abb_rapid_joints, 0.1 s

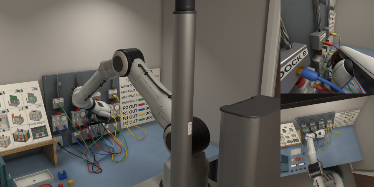R joints -3 47 78 131 -58 -15, 849 -121 136, 53 -8 -85, -7 -100 5, 6, tips 24 47 155, 25 86 157, 9 62 105, -14 57 94, -31 55 84. Torso joints 579. Base. Camera -507 652 689, 75 -61 -25, -63 -77 -1
MoveAbsJ [-2.9,46.7,78.2,131.2,-57.5,-15.2], vmax, fine, tool0;
g_MoveTo 5.6;
Set_thumb [24.4,47.0,154.5];
Set_index [25.2,86.1,156.7];
Set_middle [8.5,61.7,105.3];
Set_ring [-13.9,57.0,94.2];
Set_little [-30.5,55.2,84.3];
Set_torso [578.8];
Set_base [0.0,0.0,0.0];

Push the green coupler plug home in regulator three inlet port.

MoveAbsJ [-2.8,47.7,77.3,130.9,-57.2,-15.0], vmax, fine, tool0;
g_MoveTo 5.9;
Set_thumb [24.5,46.6,154.6];
Set_index [25.3,86.7,156.8];
Set_middle [8.3,61.8,105.5];
Set_ring [-13.9,56.8,93.5];
Set_little [-29.8,56.0,83.5];
Set_base [0.1,0.0,0.0];
